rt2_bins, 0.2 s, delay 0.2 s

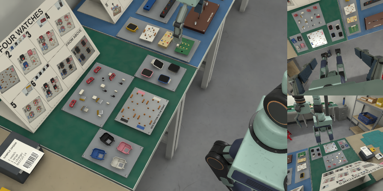R 385 -137 322, 0 0 -100, 0 -100 0, 138. Base. Camera 111 640 1114, 28 -50 -82, -88 -48 0

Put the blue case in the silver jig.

0 128 128 128 128 128 128 0 129 128 128
